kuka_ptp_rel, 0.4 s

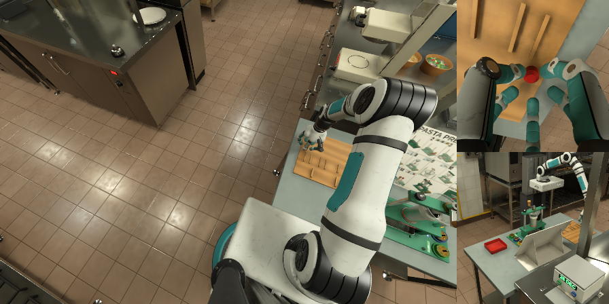R joints -3 53 92 -1 35 -54, 631 29 50, 0 -1 -100, 54 84 -1, 41, tips 0 -28 147, 27 -9 147, 17 23 147, -17 23 146, -27 -9 146. Torso joints 722. Base. Camera 3 214 890, 43 19 -88, 41 -91 0

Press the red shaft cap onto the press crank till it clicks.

PTP_REL {A1 0.17, A2 0.02, A3 -0.02, A4 0.00, A5 0.01, A6 -0.17}
GRIP(41.7)
